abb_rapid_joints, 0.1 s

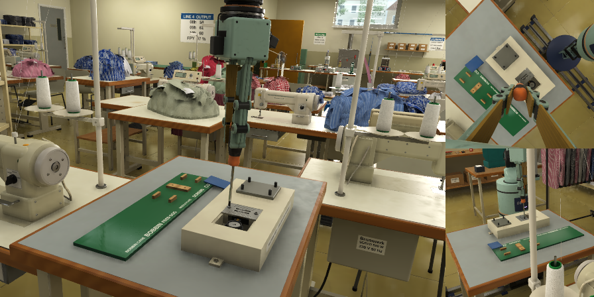R joints 20 23 115 0 43 120, 632 -222 227, 0 0 -100, -64 77 0, 32. Torso joints 153. Base. Camera 377 505 417, 35 -90 -28, -93 -38 5
MoveAbsJ [20.2,22.8,114.8,0.0,42.7,120.3], vmax, fine, tool0;
g_MoveTo 32.0;
Set_torso [152.6];
Set_base [0.0,0.0,0.0];

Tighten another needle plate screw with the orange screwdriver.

MoveAbsJ [20.3,22.5,114.9,0.1,42.6,114.6], vmax, fine, tool0;
g_MoveTo 0.0;
